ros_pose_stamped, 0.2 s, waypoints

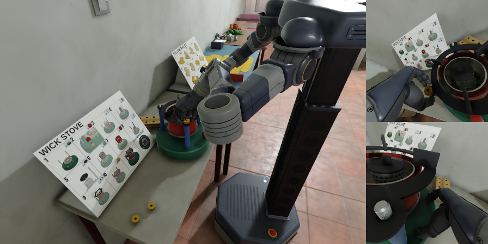R 457 -34 70, -2 45 -90, 99 15 6, 76, tips 18 0 124, 23 91 126, 7 91 125, -10 41 65, -22 39 58. L 404 164 211, 0 0 -100, -95 -32 0, 31, tips 15 -23 124, 24 -70 125, 7 -70 125, -10 -40 66, -21 -39 59. Base. Camera 265 827 700, 18 -78 -59, -98 -20 -4
right_pose: {position: {x: 0.4572, y: -0.0342, z: 0.0701}, orientation: {x: -0.628, y: -0.744, z: -0.168, w: 0.155}}
right_gripper: {position: 0.0758}
right_thumb: {thumb_x: 0.0178, thumb_y: 0.0005, thumb_z: 0.1240}
right_index: {index_x: 0.0234, index_y: 0.0912, index_z: 0.1256}
right_middle: {middle_x: 0.0072, middle_y: 0.0912, middle_z: 0.1247}
right_ring: {ring_x: -0.0098, ring_y: 0.0405, ring_z: 0.0649}
right_little: {little_x: -0.0216, little_y: 0.0388, little_z: 0.0584}
left_pose: {position: {x: 0.4037, y: 0.1643, z: 0.2109}, orientation: {x: 0.812, y: -0.584, z: 0.001, w: 0.001}}
left_gripper: {position: 0.0314}
left_thumb: {thumb_x: 0.0153, thumb_y: -0.0235, thumb_z: 0.1244}
left_index: {index_x: 0.0236, index_y: -0.0697, index_z: 0.1251}
left_middle: {middle_x: 0.0067, middle_y: -0.0700, middle_z: 0.1252}
left_ring: {ring_x: -0.0102, ring_y: -0.0400, ring_z: 0.0660}
left_little: {little_x: -0.0211, little_y: -0.0392, little_z: 0.0594}
base: {forward: 0.0000, left: 0.0000, turn_left: 0.000}

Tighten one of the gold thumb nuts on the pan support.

right_pose: {position: {x: 0.4563, y: -0.0329, z: 0.0623}, orientation: {x: -0.629, y: -0.743, z: -0.170, w: 0.149}}
right_gripper: {position: 0.0734}
right_thumb: {thumb_x: 0.0150, thumb_y: 0.0035, thumb_z: 0.1244}
right_index: {index_x: 0.0233, index_y: 0.0912, index_z: 0.1256}
right_middle: {middle_x: 0.0062, middle_y: 0.0910, middle_z: 0.1250}
right_ring: {ring_x: -0.0099, ring_y: 0.0406, ring_z: 0.0651}
right_little: {little_x: -0.0210, little_y: 0.0393, little_z: 0.0579}
left_pose: {position: {x: 0.4035, y: 0.1651, z: 0.2100}, orientation: {x: 0.811, y: -0.585, z: -0.002, w: 0.001}}
left_gripper: {position: 0.0316}
left_thumb: {thumb_x: 0.0151, thumb_y: -0.0233, thumb_z: 0.1244}
left_middle: {middle_x: 0.0067, middle_y: -0.0700, middle_z: 0.1250}
left_ring: {ring_x: -0.0102, ring_y: -0.0404, ring_z: 0.0657}
left_little: {little_x: -0.0213, little_y: -0.0392, little_z: 0.0591}
